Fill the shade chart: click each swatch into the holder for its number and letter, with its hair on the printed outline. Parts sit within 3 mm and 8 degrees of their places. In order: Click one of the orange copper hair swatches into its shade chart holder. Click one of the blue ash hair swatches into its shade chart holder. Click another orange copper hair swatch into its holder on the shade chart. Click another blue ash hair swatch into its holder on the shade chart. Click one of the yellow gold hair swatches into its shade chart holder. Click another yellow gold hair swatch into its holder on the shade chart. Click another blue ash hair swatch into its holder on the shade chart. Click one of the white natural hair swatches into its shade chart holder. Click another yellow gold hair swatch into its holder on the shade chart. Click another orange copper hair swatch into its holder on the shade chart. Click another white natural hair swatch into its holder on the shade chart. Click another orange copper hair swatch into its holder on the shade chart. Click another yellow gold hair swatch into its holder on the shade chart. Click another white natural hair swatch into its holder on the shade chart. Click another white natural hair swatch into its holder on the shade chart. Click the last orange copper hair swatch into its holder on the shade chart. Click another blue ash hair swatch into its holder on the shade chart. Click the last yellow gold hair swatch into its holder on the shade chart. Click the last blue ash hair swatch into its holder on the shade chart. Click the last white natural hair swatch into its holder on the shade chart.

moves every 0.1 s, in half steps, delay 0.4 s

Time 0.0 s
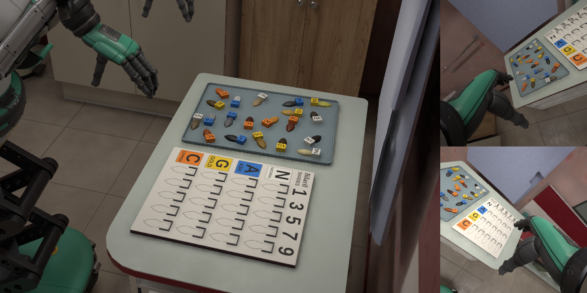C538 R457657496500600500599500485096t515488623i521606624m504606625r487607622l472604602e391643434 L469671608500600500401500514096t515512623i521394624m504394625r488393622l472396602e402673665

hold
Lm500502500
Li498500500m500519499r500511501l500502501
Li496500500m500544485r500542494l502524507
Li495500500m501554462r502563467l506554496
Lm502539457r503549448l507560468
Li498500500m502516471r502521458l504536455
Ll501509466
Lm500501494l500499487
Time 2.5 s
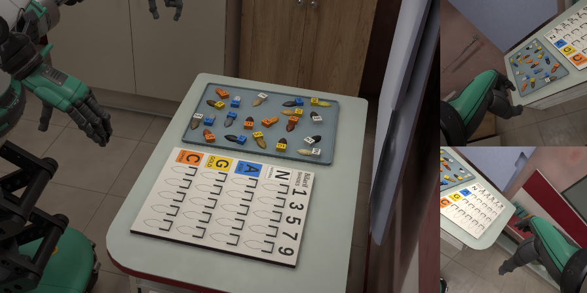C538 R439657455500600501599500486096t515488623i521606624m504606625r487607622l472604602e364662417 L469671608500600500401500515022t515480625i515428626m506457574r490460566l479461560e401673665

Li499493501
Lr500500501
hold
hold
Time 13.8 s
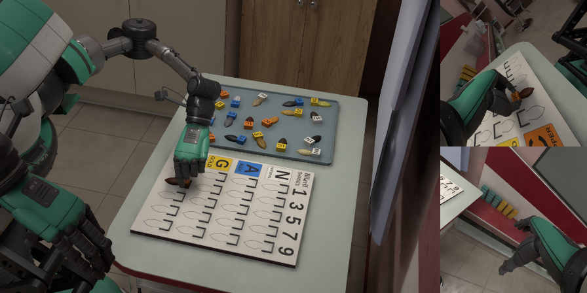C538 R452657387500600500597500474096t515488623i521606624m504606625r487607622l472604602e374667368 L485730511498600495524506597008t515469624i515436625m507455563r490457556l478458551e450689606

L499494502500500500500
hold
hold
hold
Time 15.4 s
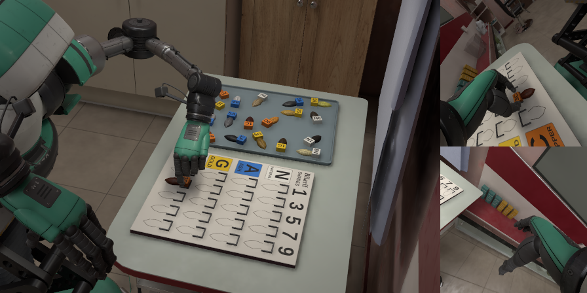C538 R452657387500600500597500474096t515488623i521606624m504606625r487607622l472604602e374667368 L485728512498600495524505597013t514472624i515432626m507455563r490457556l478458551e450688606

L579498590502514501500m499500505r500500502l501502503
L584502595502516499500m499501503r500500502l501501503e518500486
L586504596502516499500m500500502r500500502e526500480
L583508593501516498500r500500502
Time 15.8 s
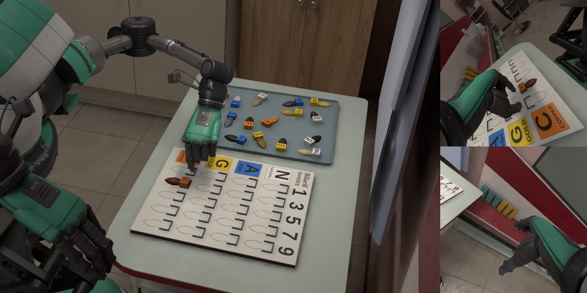C538 R452657387500600500597500474096t515488623i521606624m504606625r487607622l472604602e374667368 L493722520498600495529506596016t515475624i515431626m507456569r490459561l478460555e450687607

L574514584502514499500r500500502l500500501
L560514568502512499500l500500501
L543514549502508501500
L525510530502506499500r500501501
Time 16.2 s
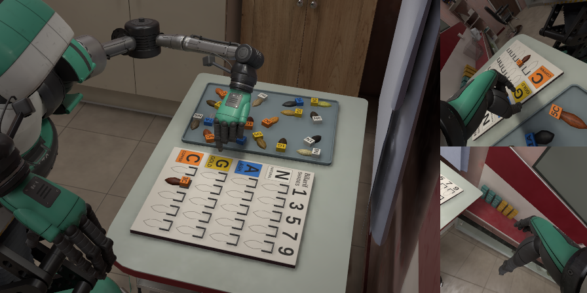C538 R452657387500600500597500474096t515488623i521606624m504606625r487607622l472604602e373667368 L511723540498600495539505592016t515475624i515431626m506457573r490459563l479461558e453687604

L513504514
L505502505
hold
hold
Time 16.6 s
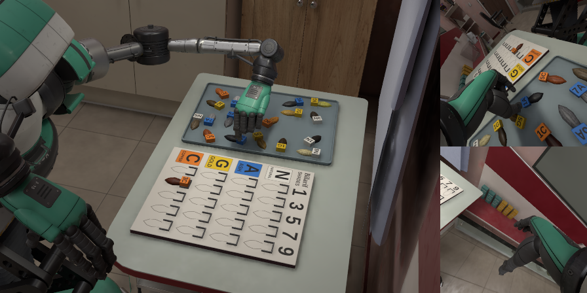C538 R452657387500600500597500474096t515488623i521606624m504606625r487607622l472604602e374667368 L522725553497600495546506589016t515475624i515431626m507457574r490459565l479461559e459689598

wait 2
L490510506
L483520510
L485522508
L493518504t500499501i500504500
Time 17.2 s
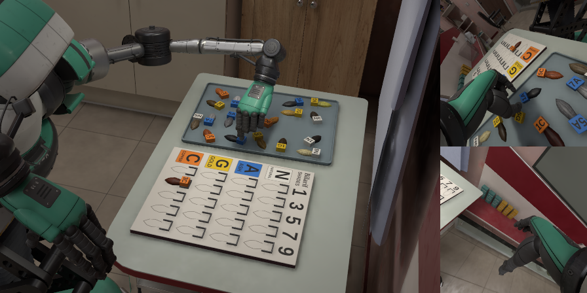C538 R452657387500600500597500474096t515488623i521606624m504606625r487607622l472604602e374667368 L523726554498600496547504588016t515475624i515431626m507457574r490460566l479461559e461689597

L498514501t500497501i500506500
L498510501t500496500i500506500
Lt500494500i501506500
Lt500498499i500503499
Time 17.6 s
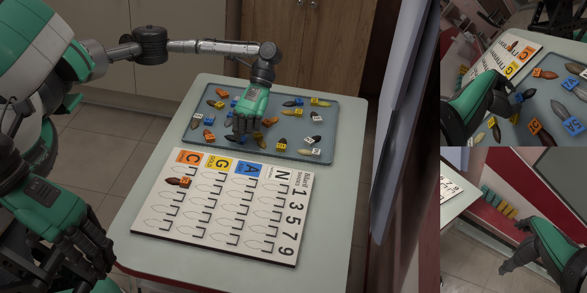C538 R452657387500600500597500474096t515488623i521606624m504606625r487607622l472604602e374667368 L521729556498600496547504588016t515475624i515431626m507457574r490460566l479461559e458690599

L500500500t501490498i501510497m500500499r500500499l500499499
L500498500t502482494i503518493m500500497r500500497l501499498
L500490500t503476492i504522491l501499497
L501478498m500500497r500500497
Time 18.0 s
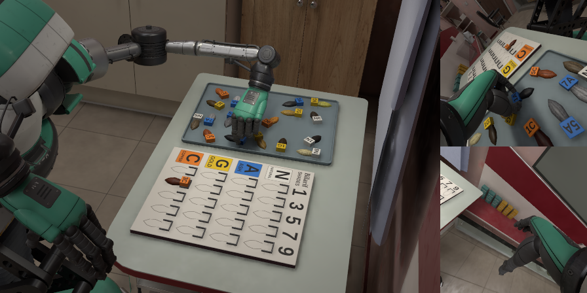C538 R452657387500600500597500474096t515488623i521606624m504606625r487607622l472604602e374667368 L521731556498600496547504588011t515472625i515436626m507457574r490460566l479461559e458690600

L502466492i504522492m500500497r500500497l500500498
L501458480502498499500m500500497r500500497l500500498
L505462452505494497500m500500497r500500497l500500498
L506472423507488498500e519492482
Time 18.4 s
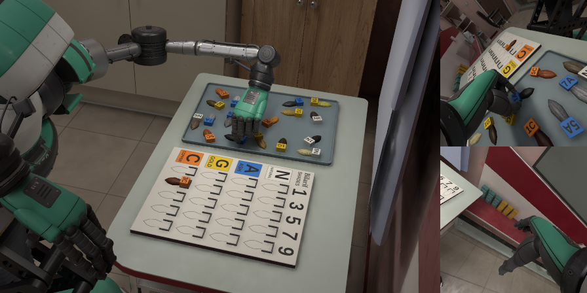C538 R452657387500600500597500474096t515488623i521606624m504606625r487607622l472604602e374667368 L521731556498600496547504588009t515471624i515438625m507456571r490460563l479460557e458690600

L508486394509484496500m500500497r500499497l500499498e528496472
L510496378512482495500e533502461
L511508377512484495500m500500497l500499498e538508452
L510514387509484496500e536508450
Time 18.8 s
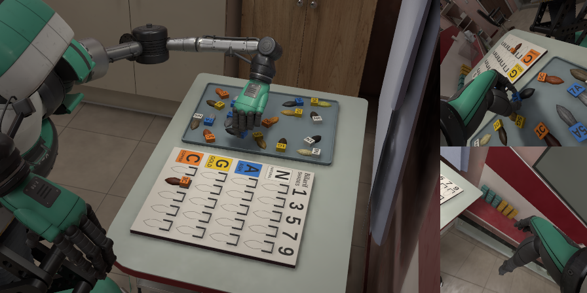C538 R452657387500600500597500474096t515488623i521606624m504606625r487607622l472604602e374667368 L521723551499600498545502589009t515470624i517438626m507456568r490460560l479460554e459689599

L506518408507486496500m500499498r500499499l500499499
L504514433505490497500
L503510459502494499500
L501506480t504477492r500498499
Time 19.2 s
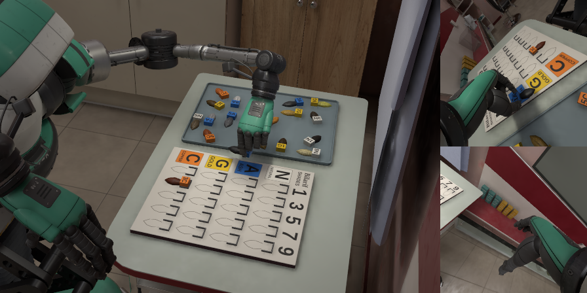C538 R452657387500600500597500474096t515488623i521606624m504606625r487607622l472604602e374667368 L523722528502600506534494594009t515470624i517438626m507456565r490459557l478459552e466689591

L502502494
hold
L500500500501500498500
hold
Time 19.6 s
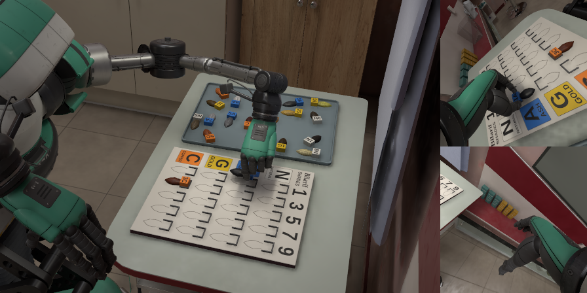C538 R452657387500600500597500474096t515488623i521606624m504606625r487607622l472604602e374667368 L525725513502599511527489596009t515470624i517438626m507455563r490458556l478458551e471690583

hold
hold
L501508502499496498500
L501514502499494496500
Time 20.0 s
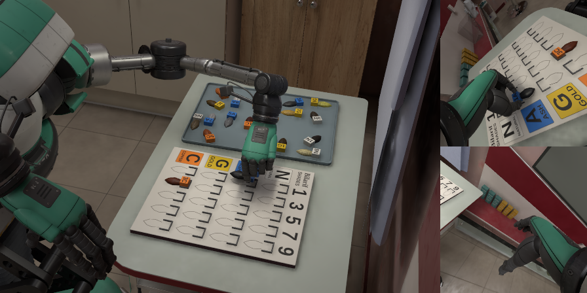C538 R452657387500600500597500474096t515488623i521606624m504606625r487607622l472604602e374667368 L525726512503599511526489596009t516470624i517437626m507455563r490457556l478458551e472691582

L500514500501496496500
L500508500501498498500
L499504496
L499502496498500499500
